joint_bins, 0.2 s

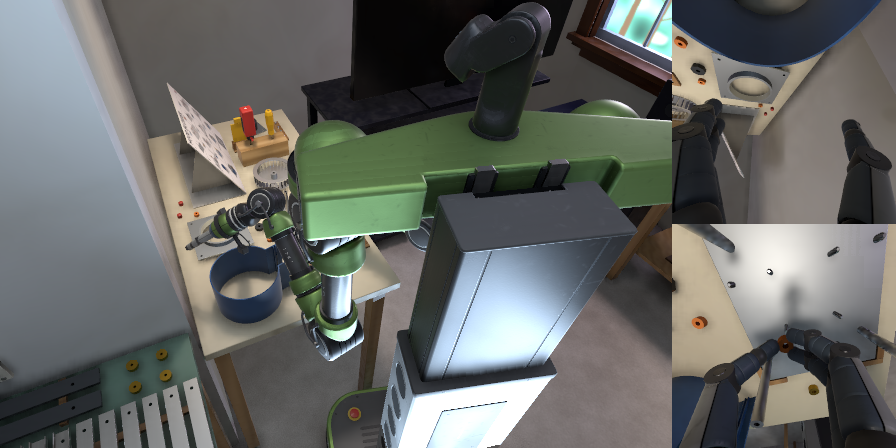R joints -40 37 64 33 -79 124, 534 234 874, 0 -1 -100, 10 -99 0, 7, tips 0 -14 145, 12 11 146, -12 11 146. L joints 27 -7 137 -49 -91 -89, 401 500 990, 49 42 -77, -55 83 11, 126, tips 0 75 145, 12 -74 147, -12 -74 147. Torso joints 598. Base. Camera -462 300 1867, 70 -11 -71, -14 -99 1

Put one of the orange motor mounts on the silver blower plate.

128 128 123 129 132 125 1 128 126 129 128 129 129 128 128 128 128 128 128 128 128 128 255 128 128 128 128 128 128 128 128 128 128 128 128 128
